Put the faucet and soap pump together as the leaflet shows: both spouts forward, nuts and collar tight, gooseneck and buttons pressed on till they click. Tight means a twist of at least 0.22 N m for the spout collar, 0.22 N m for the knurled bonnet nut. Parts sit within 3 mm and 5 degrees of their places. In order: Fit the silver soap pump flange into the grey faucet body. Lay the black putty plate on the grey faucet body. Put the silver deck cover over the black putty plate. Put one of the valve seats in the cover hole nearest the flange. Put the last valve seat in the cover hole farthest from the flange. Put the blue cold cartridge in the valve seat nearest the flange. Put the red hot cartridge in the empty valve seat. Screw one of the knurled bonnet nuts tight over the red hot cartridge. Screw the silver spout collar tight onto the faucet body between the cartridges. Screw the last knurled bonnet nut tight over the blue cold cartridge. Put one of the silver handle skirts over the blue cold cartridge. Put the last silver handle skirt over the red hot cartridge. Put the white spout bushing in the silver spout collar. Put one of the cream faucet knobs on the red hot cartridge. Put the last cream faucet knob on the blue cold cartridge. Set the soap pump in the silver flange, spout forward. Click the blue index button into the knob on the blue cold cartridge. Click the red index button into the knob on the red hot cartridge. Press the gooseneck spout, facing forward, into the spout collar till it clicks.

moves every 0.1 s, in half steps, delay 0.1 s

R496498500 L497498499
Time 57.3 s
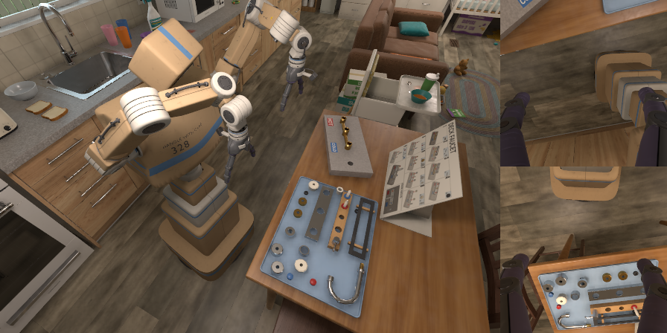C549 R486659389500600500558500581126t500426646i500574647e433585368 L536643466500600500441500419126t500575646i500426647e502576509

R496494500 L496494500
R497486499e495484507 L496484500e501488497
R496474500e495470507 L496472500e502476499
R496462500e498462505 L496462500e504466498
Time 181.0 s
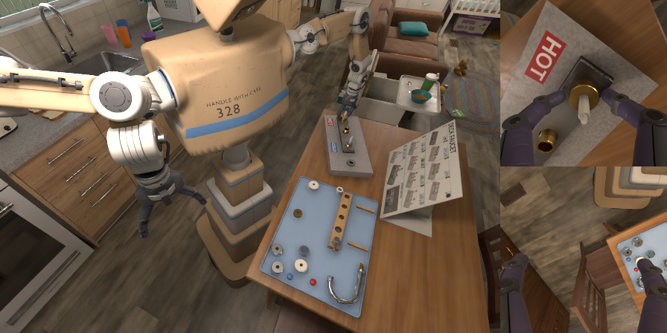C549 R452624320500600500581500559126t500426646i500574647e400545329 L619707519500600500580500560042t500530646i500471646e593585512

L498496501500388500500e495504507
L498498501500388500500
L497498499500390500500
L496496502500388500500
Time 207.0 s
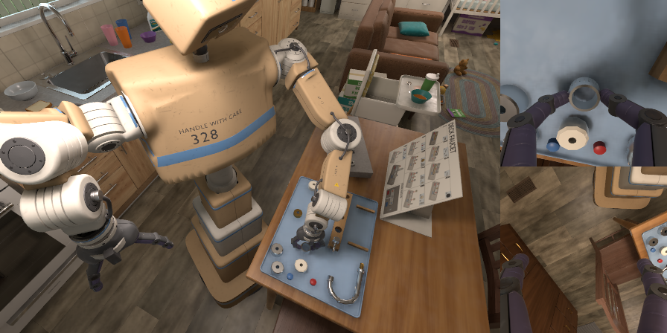C549 R438624292500600500582500558126t500426646i500574647e385545303 L546718342500600500600500495033t500526645i500477646e563620385

L560462611500426500500e591492596
L558464612501424502500e579476595
L558466616501422502500e569472602
L558468614501424502500e559466605
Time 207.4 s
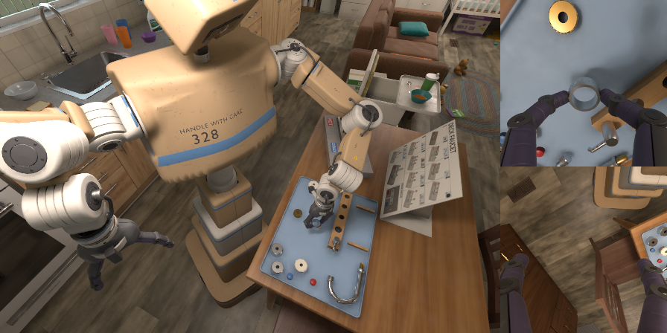C549 R438624292500600500582500558126t500426646i500574647e385545303 L559710364501600499589500546033t500526645i500477646e583617405

L558470614501424502500e548462608
L557468617503422501500e537462618
L556470620503422501500e523462622
L554472616501424502500
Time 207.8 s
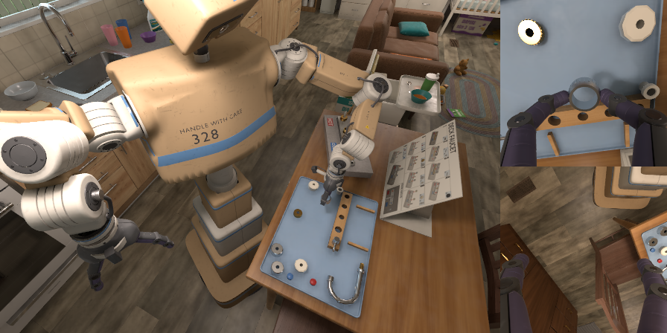C549 R438624292500600500582500558126t500426646i500574647e385545303 L571703389501600499548500588033t500526645i500477646e594610431

L553472614501424502500
L550474613501426502500
L549476616500426500500
L551476620500424500500
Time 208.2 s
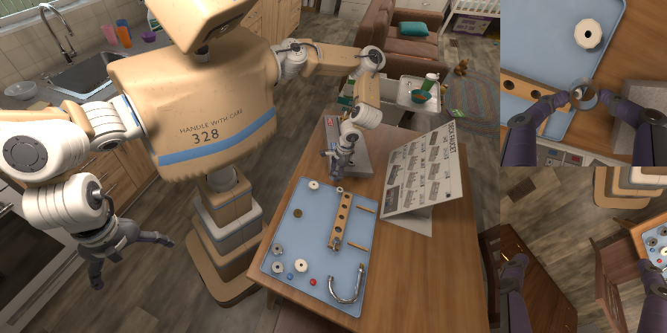C549 R438624293500600500582500558126t500426646i500574647e385545303 L583697414500600500491500600033t500526645i500477646e593600459

L549476621503424501500
L549476619503424501500
L548480617500424500500
L545482620499424498500
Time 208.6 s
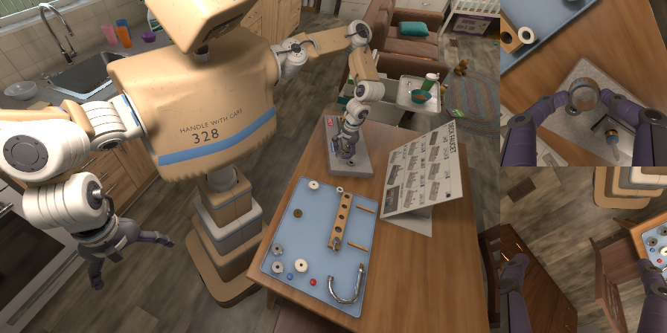C549 R438624293500600500582500558126t500426646i500574647e386545303 L594693440500600501438499578033t500526645i500477646e584588480

L542484620499424498500
L544486623500422500500
L542492620502424499500e476492523
L541500622502420499500
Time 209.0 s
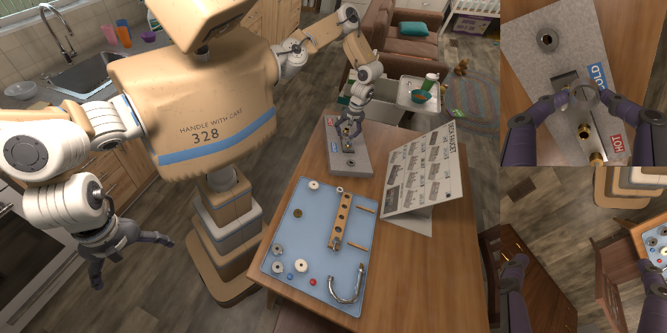C549 R438624293500600500582500558126t500426646i500574647e386545303 L605690467499600500405499530033t500526645i500477646e575579490

L539514617501424497500
L534526608502432499500
L522536574502452499500
L510538539501474497500
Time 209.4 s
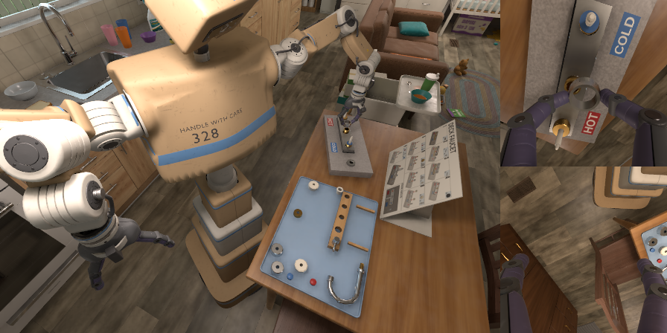C549 R438624293500600500582500558126t500426646i500574647e386545303 L614693493499600500404499473033t500526645i500477646e575582490

L502522514501490497500
hold
hold
hold
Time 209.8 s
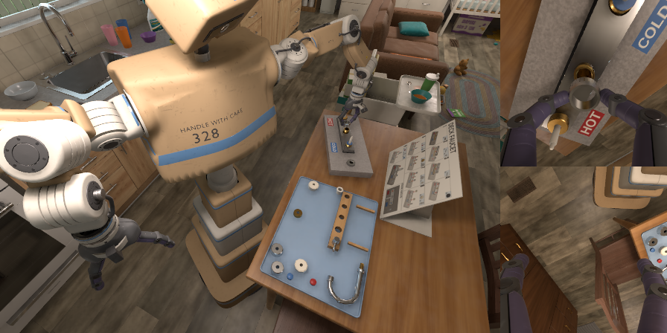C549 R439624293500600500582500558126t500426646i500574647e386545303 L615699498500600500408500461033t500526645i500477646e578586488

L498498501
hold
L500500496500496500500
L502502490500488500500
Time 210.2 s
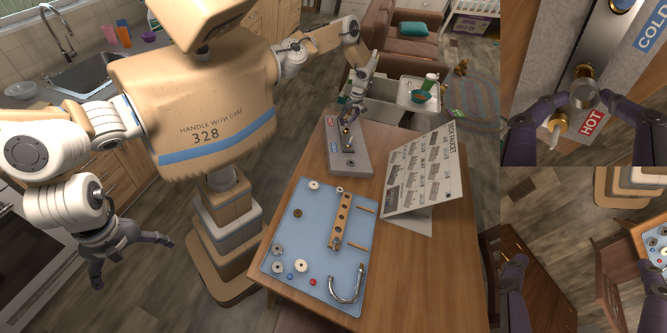C549 R438624293500600500582500558126t500426646i500574647e386545303 L615699498500600500408500461033t500526645i500477646e578587488

L505504487500482500500
L506504484500480500500
L503504488499484498500
L500506496
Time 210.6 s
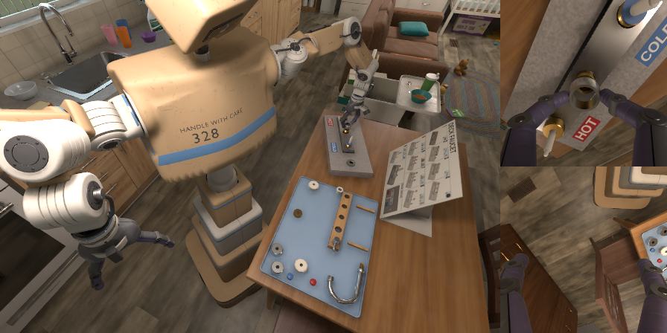C549 R438624293500600500582500558126t500426646i500574647e386545303 L617700495499600500413500451033t500526645i500477646e579588486

L497504499500498500500
hold
hold
hold
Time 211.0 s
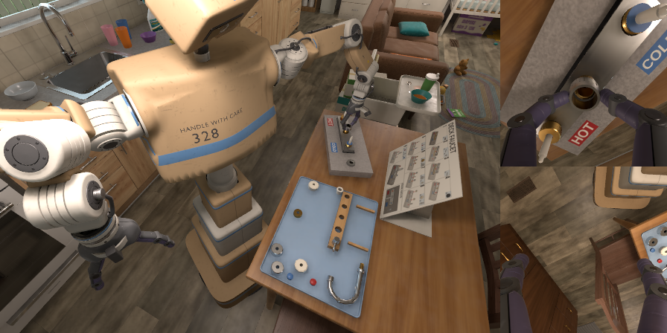C549 R438624293500600500582500558126t500426646i500574647e386545303 L617702494500600500415500448033t500526645i500477646e580589486

hold
hold
L496496500
hold
hold
L497496499
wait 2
L497500499
L497502499
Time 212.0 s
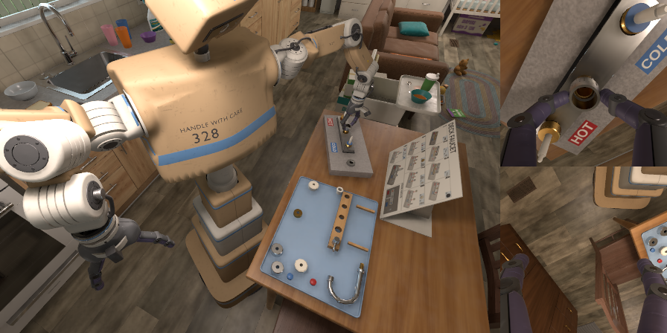C549 R438624293500600500582500558126t500426646i500574647e386545303 L617702494500600500415500448033t500526645i500477646e580589486

L498504501
L498506501
L498506501
L496506502
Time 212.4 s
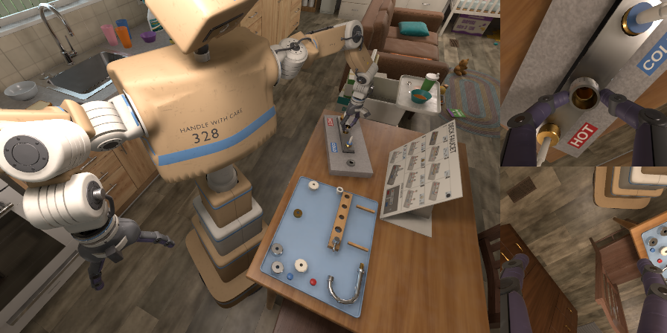C549 R438624293500600500582500558126t500426646i500574647e386545303 L617703494500600500415500448033t500526645i500477646e581590485

L496506500
L497506499
L498506501
L498506501
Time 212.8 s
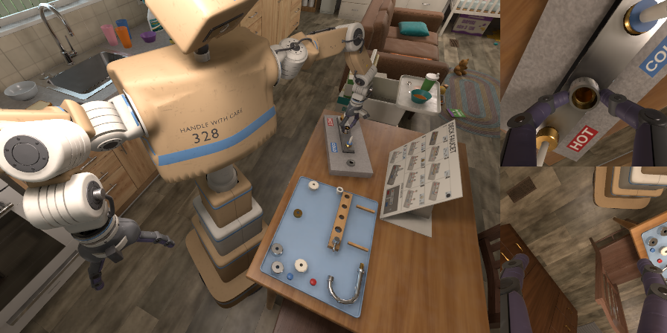C549 R438624293500600500582500558126t500426646i500574647e386545303 L617706494500600500415500448033t500526645i500477646e582591483

L497502499
L498496501
hold
hold
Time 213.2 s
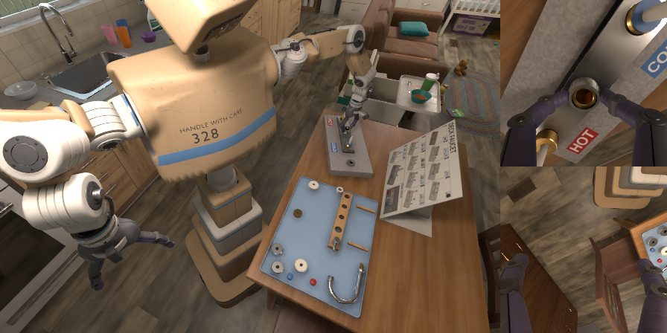C549 R438624293500600500582500558126t500426646i500574647e386545303 L617706494500600500415500448032t500526645i500477646e582591483

hold
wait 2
L497498499500548500500
L496498497500598500500
L496498497500616500500
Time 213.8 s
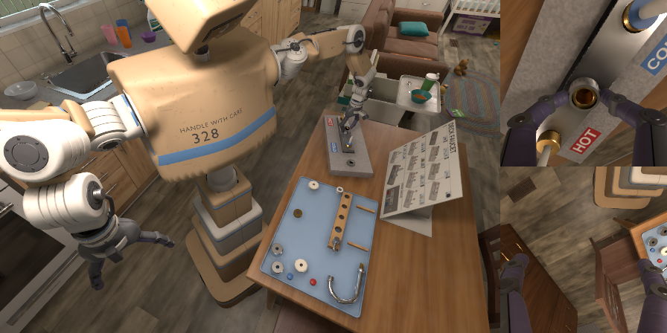C549 R438624293500600500582500558126t500426646i500574647e386545303 L617706494500600500408500460032t500526645i500477646e582591482

L495498498500614500500
L495498498500614500500
L495498498500616500500
L495498498500618500500
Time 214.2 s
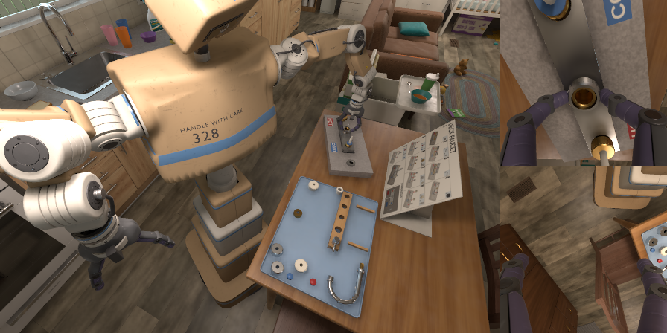C549 R439624293500600500582500558126t500426646i500574647e386545303 L617706494500600501410500544032t500525645i500476646e582591482

L495498498500618500500
L494498501500614500500
L494498501500616500500
L494498501500616500500
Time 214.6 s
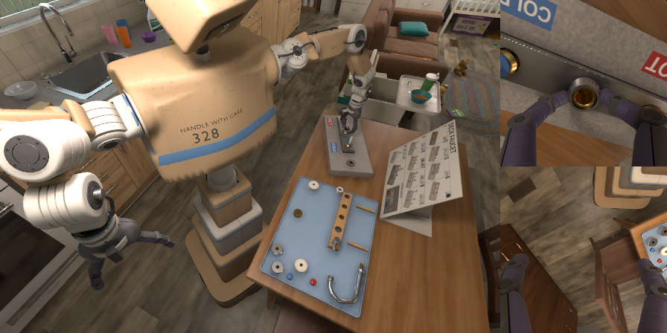C549 R438624293500600500582500558126t500426646i500574647e386545303 L617706494501600500478500598032t500526645i500476646e583590482

L494498501501616502500
L494498501501616502500
L495498503500616500500
L495498503500616500500
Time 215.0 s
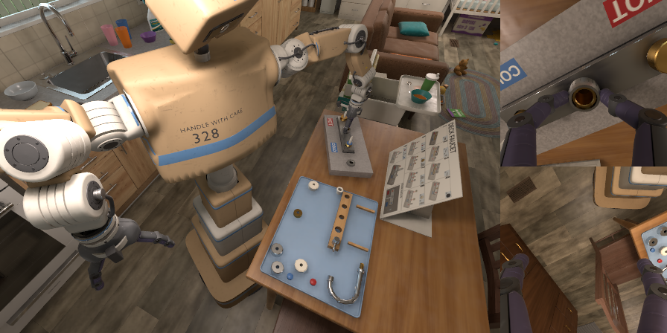C549 R439624293500600500582500558126t500426646i500574647e386545303 L617707494500600500561500579032t500526645i500477646e583590481

L495498503500618500500
L495498503500614500500
L495498503500614500500
L497498504500616500500
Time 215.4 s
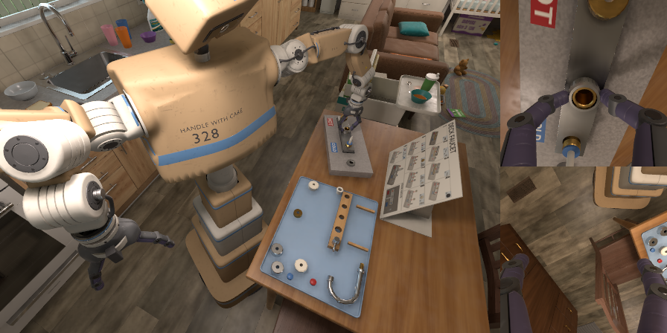C549 R438624293500600500582500558126t500426646i500574647e386545303 L616707494500600500600500504032t500526645i500477646e583590481

L497498504500614500500
L496498502502614499500
L496498502502616499500
L498498501500616500500
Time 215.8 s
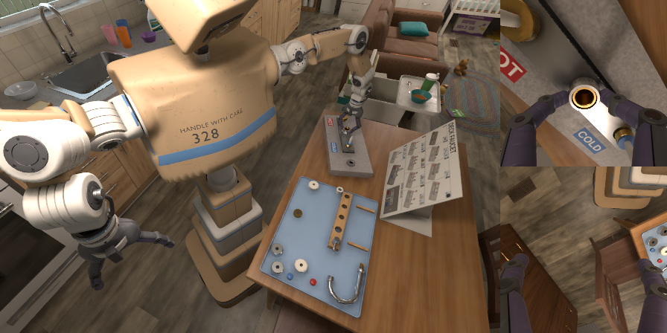C549 R438624293500600500582500558126t500426646i500574647e386545303 L617707494500600500567500426032t500526645i500477646e584590481

L498498501498616501500t500486496i500519494
L498498501500616500500t500495499i500507499
L498498501500610500500t500501500i500499500
L498498501500570500500t500503500i500497500
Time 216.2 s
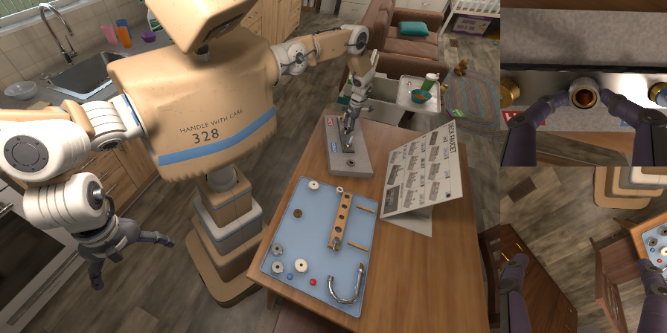C549 R438624293500600500582500558126t500426646i500574647e386545303 L617707494500600500486500401033t500526645i500476646e584590480

L498498501500518500500t500504500i500496500
L497496499499458498500
L497496499499412498500t500502500
L496496500500392500500i500497500
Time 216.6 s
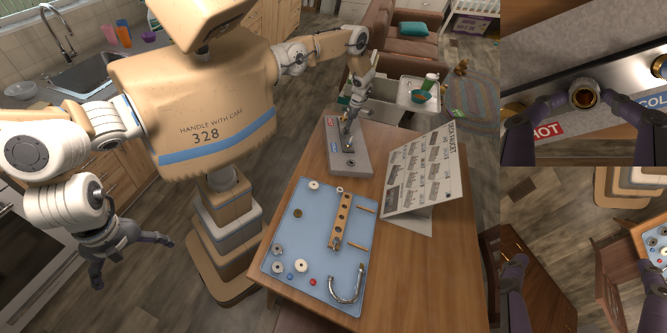C549 R439624293500600500582500558126t500426646i500574647e386545303 L617707494500600500470500405041t500530646i500473646e584590480

L496496500500388500500t500501500i500497500
L497496499500388500500
L497498499500386500500i500498500
L497498499500386500500
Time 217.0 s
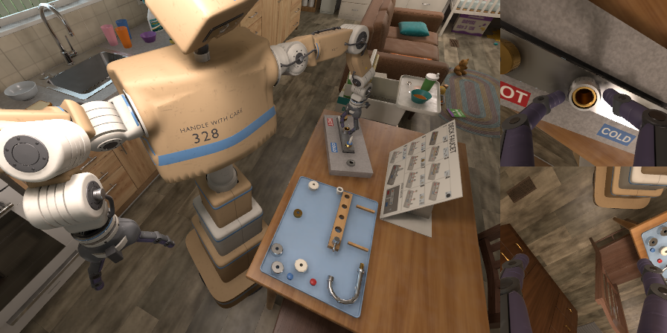C549 R438624293500600500582500558126t500426646i500574647e386545303 L616707494500600500549500413045t500531646i500470646e584590480

L498496501500386500500
L496496502502386499500
L496496502502388499500
L497496499500388500500
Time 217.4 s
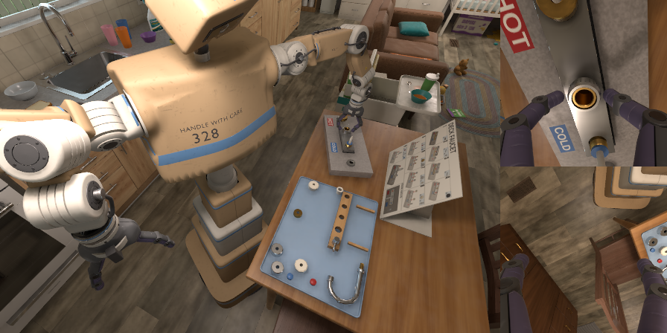C549 R438624293500600500582500558126t500426646i500574647e386545303 L616707494500600500598500481046t500531646i500469646e584590480

L498496501500388500500
L498498501500390500500
L497498499500388500500
Re502500499 L497496499500388500500e496504506
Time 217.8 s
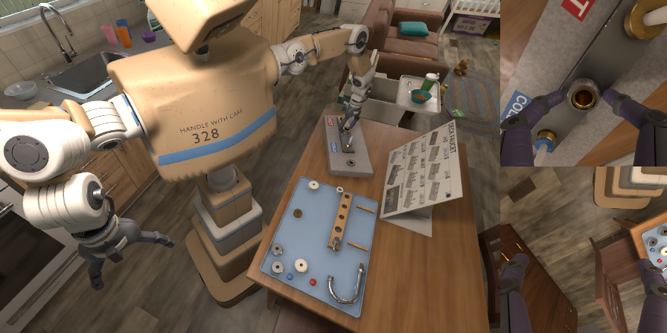C549 R438624293500600500582500558126t500426646i500574647e386545303 L616707494500600500578500562046t500531646i500469646e584590480

L498496501500386500500
L497498499499386498500
L496498502500388500500
L498496501500386500500
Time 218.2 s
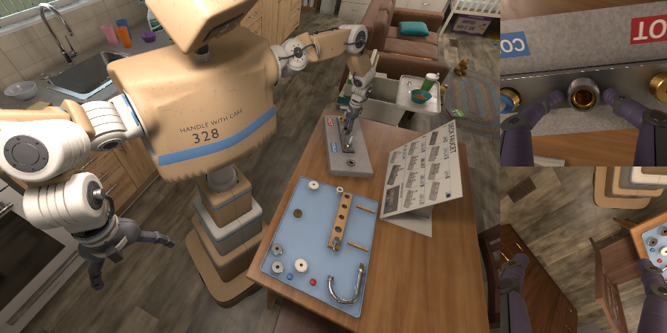C549 R438624293500600500582500558126t500426646i500574647e386545303 L616707494500600500505500600046t500531646i500469646e583590481

L497496499500388500500
L497496499499386498500
L498496501499386498500
L498496501500388500500
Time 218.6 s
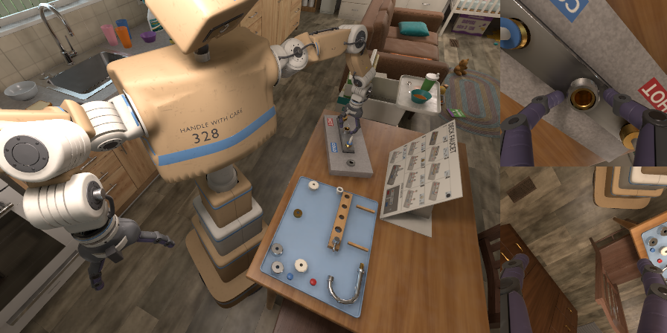C549 R438624293500600500582500558126t500426646i500574647e386545303 L616707494500600500428500569046t500531646i500469646e583590481

L498498501500386500500t500496500i500504500
L497498499500388500500
L496496500500398500500t500496500i500504500
L496496502500436500500t500496500i500504500
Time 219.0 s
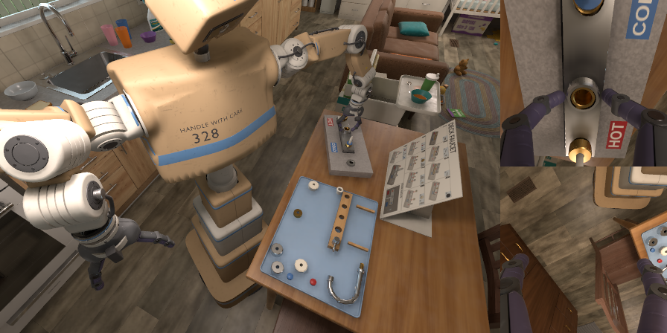C549 R438624293500600500582500558126t500426646i500574647e386545303 L617707494500600500400500491041t500529646i500471646e583591481

L498496501499478498500t500499500i500500501
Lt500493498i500512497
L498496501500500500500t500482494i500528490
Lt500473488i500540480
